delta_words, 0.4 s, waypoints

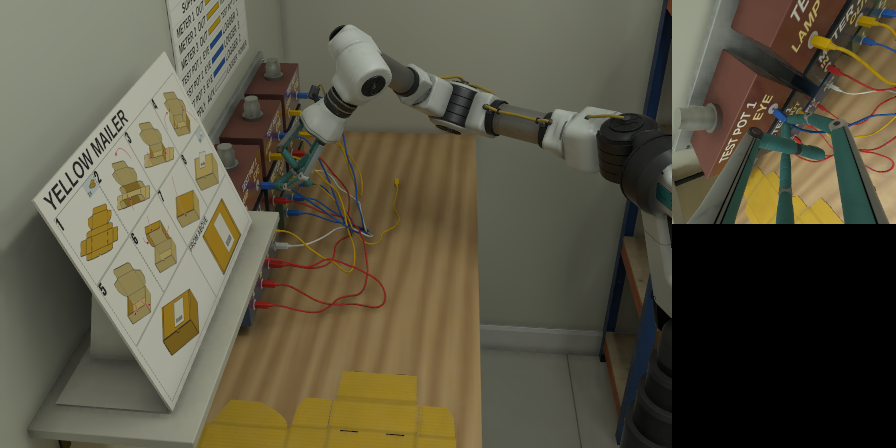R -144 768 1380, -61 79 9, 78 62 -10, 36, tips 0 53 154, 7 8 199, -6 7 198. Base. Camera 1038, -2 53 85, 100 3 0

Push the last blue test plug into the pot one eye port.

R left 23 up 9 away 3 tipaway 0 close 7t500500500i484493494m514494494 B500500500
